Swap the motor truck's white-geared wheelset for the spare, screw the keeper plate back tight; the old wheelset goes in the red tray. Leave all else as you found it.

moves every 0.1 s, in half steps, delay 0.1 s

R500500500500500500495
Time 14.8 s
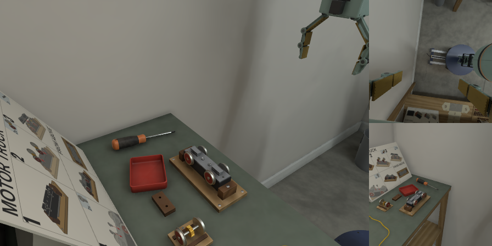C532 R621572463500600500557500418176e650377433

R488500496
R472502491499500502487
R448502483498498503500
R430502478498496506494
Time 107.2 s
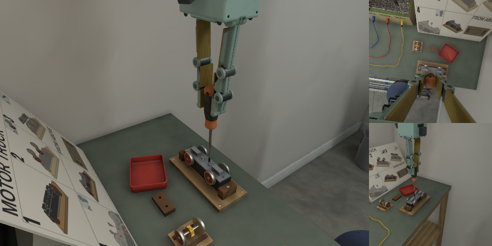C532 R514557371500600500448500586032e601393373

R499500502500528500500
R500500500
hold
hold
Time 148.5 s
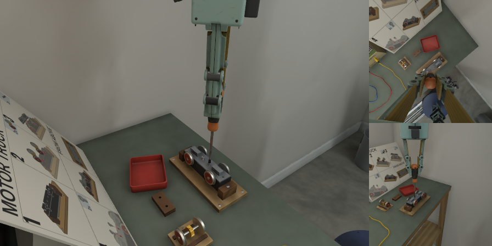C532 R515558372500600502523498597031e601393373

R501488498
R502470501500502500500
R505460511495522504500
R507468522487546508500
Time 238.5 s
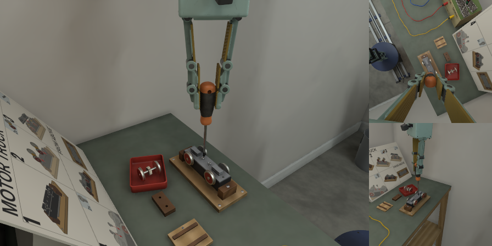C532 R512558377501600497400501491032e611410378

R498500499499420504500
R501500498498418503500
R503500499499418502500
R498500499500416500500
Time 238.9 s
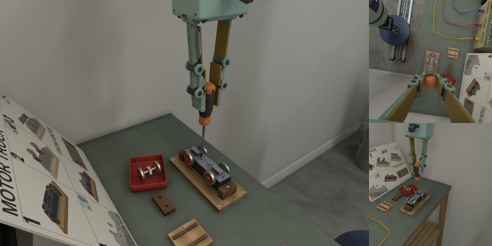C532 R512558377501600497424499435032e611410378

R498500499500416500500
R498500499497416501500
R500500500496416502500
R500500500497416501500
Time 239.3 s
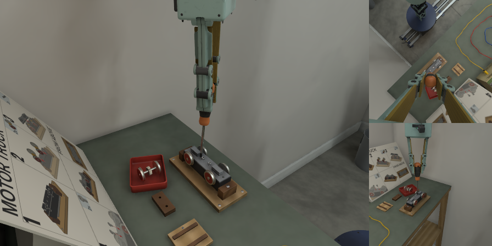C532 R512558377503600499476500403032e610411377

R502500501500416500500
R500500500500416500500
R500500500500416500500
R499500502500418500500
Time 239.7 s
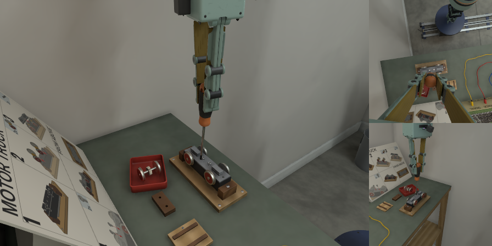C532 R512558377503600500538498408032e610411376

R500500500502416501500
R500498500502416501500
R500498500502416501500
R500500500500418500500
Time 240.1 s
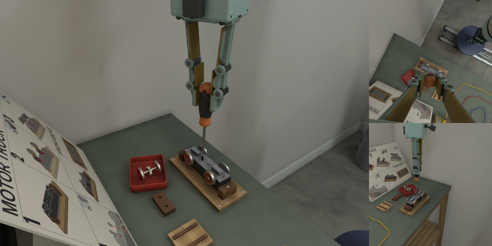C532 R512558377502600502585499448032e610411376

R501500498500418500500
R500498500500416500500
R500498500500418500500
R500500500500424500500
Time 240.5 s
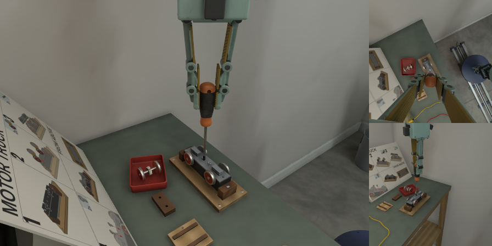C532 R512558377501600503600499508032e611410375

R500504500500454500500
R500508500500490500500
R500508500500532500500
R500502500500564500500
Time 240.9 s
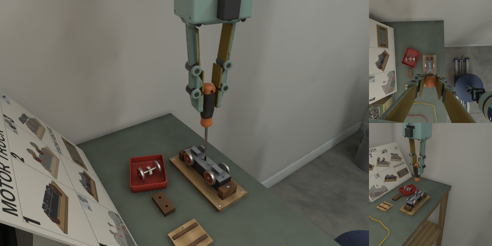C532 R512559377500600503591499541032e611410375

R500502500500578500500
R500502500500582500500
R500502500499584502500
R500502500499584502500
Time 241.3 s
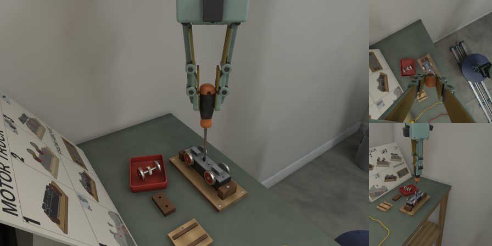C532 R512559377502600503599499489032e610411375

R498502499500584500500
R498502499500584500500
R500502500499584502500
R502502501499584502500
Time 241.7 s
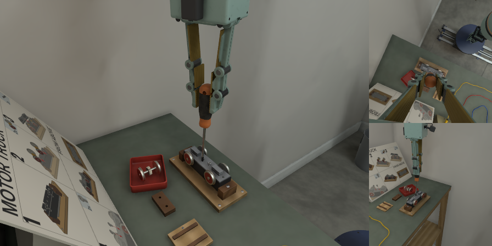C532 R512559377503600502574499433032e609411376

R499502502499584502500
R497502501500584500500
R499502502502584501500
R500502500502584501500
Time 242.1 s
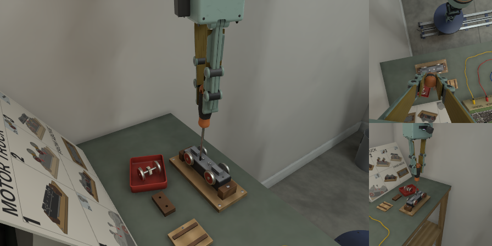C532 R512559377502600499520498402032e609411377

R500502500500584500500
R500502500500584500500
R499502502500582500500
R502502501500580500500
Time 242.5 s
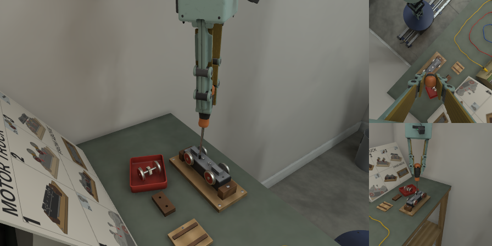C532 R512559377501600498458499409032e610411377

R500502500500580500500
R502502501501582498500
R500502500501580498500
R500502500501580498500
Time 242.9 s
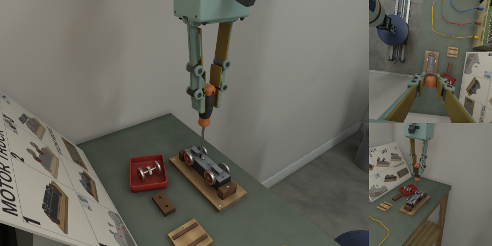C532 R512559377499600497414498450032e611410377

R500502500500580500500
R500502500500580500500
R500502500500582500500
R501502498499582497500
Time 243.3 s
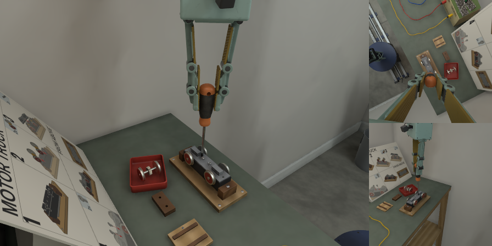C532 R512559377498600498400498508032e612409377

R502502501499580497500
R502502501498580499500
R500502500500580500500
R501502498500582500500
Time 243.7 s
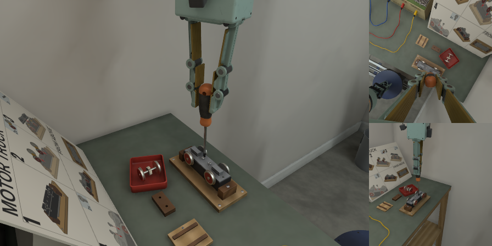C532 R512559377497600499422499563032e612409377

R501504498499582497500
R501504498497574498500
R501504498495544497500
hold
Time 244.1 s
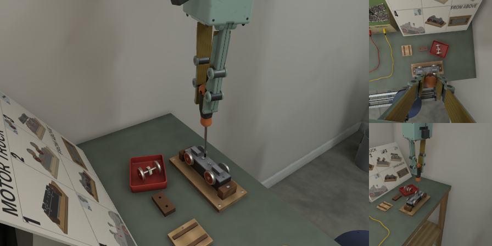C532 R512559377497600502471497596032e613409376

hold
hold
R503496499499500502500
R501490498499496502500
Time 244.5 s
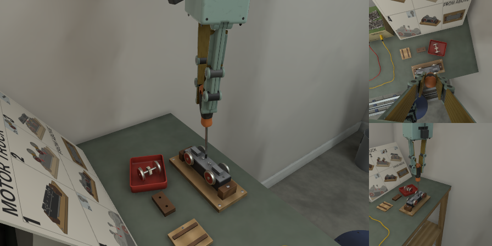C532 R512559377498600501477499597032e612409376

R497486501498466499500
R491490499499434494500
R492492497500420493500
R495492497501420496500
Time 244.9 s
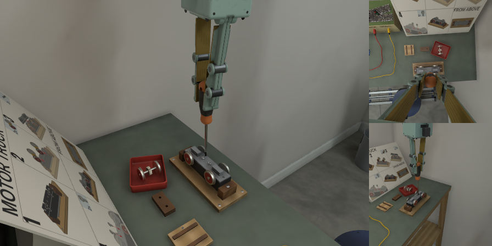C532 R511557377498600500454500589032e612409376

R501490496500420500500
R502490497501420503500
R506492499501420503500
R506492499500420500500
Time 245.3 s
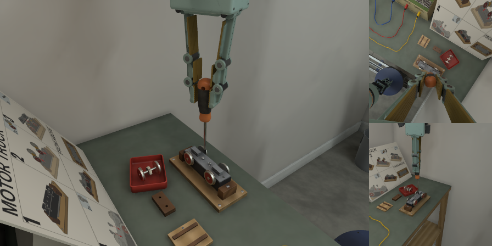C532 R511555376500600500412500547032e612409376

R508494503499420497500
R511494505499420497500
R514496507500420500500
R514498507500418500500
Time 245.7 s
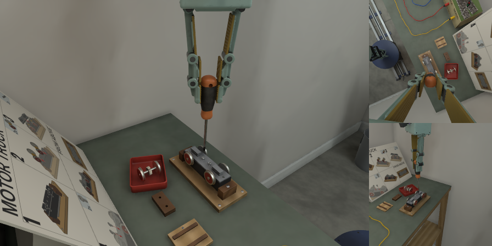C532 R513554377500600500401500489032e614408376

R514500507500418500500
R513498509500420500500
R515498510500420500500
R513500509501420498500
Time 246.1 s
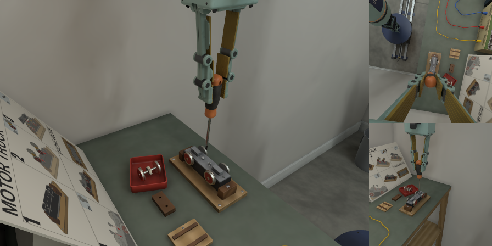C532 R516554378500600500425500434032e616407377

R513500509501420498500
R513500509501418498500
R514498512500418500500
R511500512500420500500
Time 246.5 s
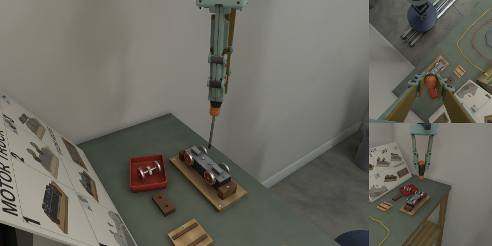C532 R519554381500600500476500403032e618406378

R512498511500420500500
R510500510500420500500
R509500511500420500500
R508500513500420500500
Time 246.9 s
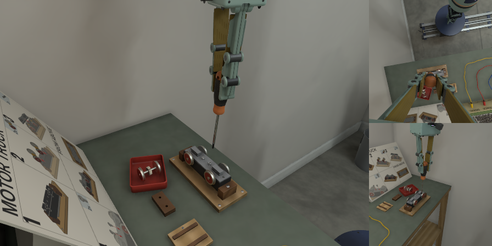C532 R522554383500600500543500410032e620404379

R508498513500420500500
R509498511502418501500
R508500510503418499500
R508500510501420498500
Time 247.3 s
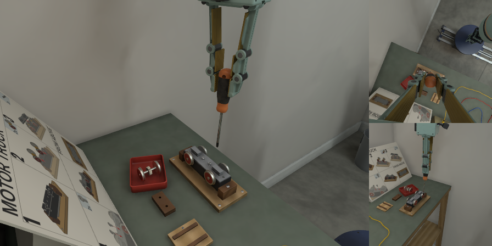C532 R523554386500600499583500444032e621404380

R506500509501420498500
R506498509500420500500
R507500507500420500500
R506500509500418500500
